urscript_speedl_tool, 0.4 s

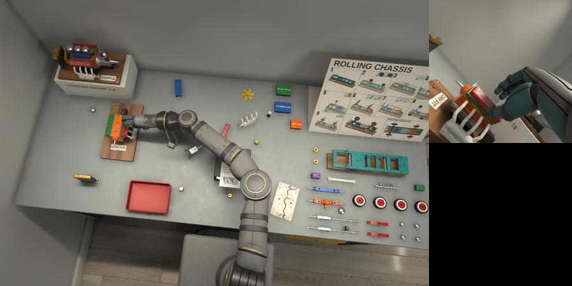R -292 1050 411, -70 70 13, -71 -71 2, 23, tips 13 22 105, 18 58 105, 4 58 106. Base. Camera 1153, 0 95 31, 100 0 0

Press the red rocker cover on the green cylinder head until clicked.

speedl(in_tool([-0.001, 0.001, 0.004, 0.00, 0.09, 0.00]), a=5)
rq_move(236)
set_thumb([0.000, 0.014, 0.000])
set_index([0.000, -0.012, 0.000])
set_middle([0.000, -0.015, 0.000])
set_base([0.000, 0.000, 0.000])
